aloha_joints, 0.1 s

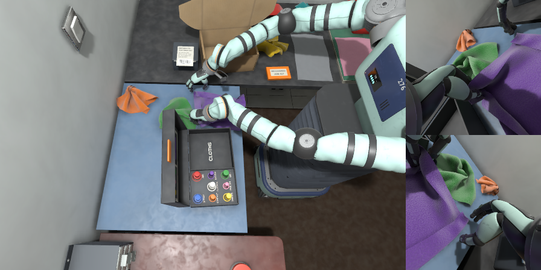R joints 57 37 -51 64 61 -58 45, 649 -203 29, 0 0 -100, 99 17 0, 45, tips 13 10 104, 18 68 105, 3 68 105. L joints 75 3 -64 32 55 -55 59, 650 -35 29, 0 0 -100, -98 18 0, 0, tips 13 -34 105, 18 -41 105, 5 -38 105. Torso joints 266. Base. Camera 647 379 870, -2 -39 -92, -100 1 2
[1.312, 0.056, -1.109, 0.559, 0.963, -0.958, 1.025, 0.00, 0.013, -0.034, 0.105, 0.018, -0.041, 0.105, 0.005, -0.038, 0.105, 0.997, 0.651, -0.897, 1.121, 1.059, -1.004, 0.780, 0.56, 0.013, 0.010, 0.104, 0.018, 0.068, 0.105, 0.003, 0.068, 0.105, 0.266, 0.000, 0.000, 0.000]

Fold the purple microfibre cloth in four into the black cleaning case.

[1.312, 0.056, -1.109, 0.559, 0.963, -0.958, 1.025, 0.00, 0.015, -0.056, 0.095, 0.016, -0.027, 0.099, 0.004, -0.031, 0.101, 0.998, 0.655, -0.895, 1.128, 1.063, -1.010, 0.782, 0.56, 0.013, 0.010, 0.104, 0.018, 0.069, 0.106, 0.003, 0.069, 0.105, 0.266, 0.000, 0.000, 0.000]
